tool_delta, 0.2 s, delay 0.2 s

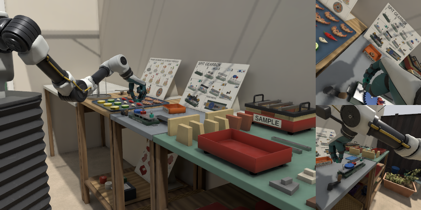R -111 292 1587, 1 100 1, 86 -1 51, 11, tips 15 32 124, 23 58 125, 6 60 125, -10 40 59, -21 40 54. Base. Camera 386, 0 20 98, 100 1 0

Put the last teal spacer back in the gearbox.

R485481500501499500489t501511497i500495498m500493497r500501498l500501499 B500500500
